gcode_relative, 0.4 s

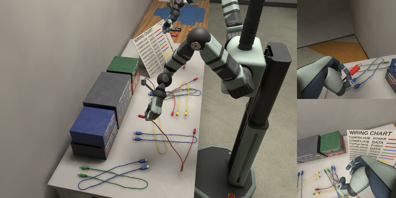R 480 -311 1158, -11 84 -53, 65 -35 -68, 14, tips 14 20 90, 14 58 91, 5 37 62, -8 34 56. L 469 353 1041, 51 21 -83, 38 -93 -1, 0, tips 14 -30 91, 16 -43 92, 5 -37 53, -8 -36 47. Base. Camera 268 1161 1867, 17 -74 -65, -98 -22 -1

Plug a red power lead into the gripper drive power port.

T2 G91 G1 X14.7 Y10.4 Z-33.4 A0.3 B-0.6 C-4.3 S0.5
